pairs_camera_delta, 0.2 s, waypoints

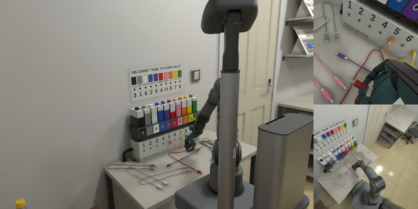R 187 267 1305, -2 98 -20, -50 17 85, 2, tips 15 28 91, 15 47 92, 5 37 53. Base. Camera 696, -5 -96 -26

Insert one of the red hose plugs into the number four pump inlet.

position x=-19 y=-4 z=+15 rotation rx=+5.9 ry=+18.8 rz=+7.4 grip=-2 thumb thumb_x=+3 thumb_y=+21 thumb_z=-14 index index_x=+5 index_y=-20 index_z=-15 middle middle_x=+0 middle_y=+0 middle_z=+0 | base forward=+0 left=+0 turn_left=+0.0
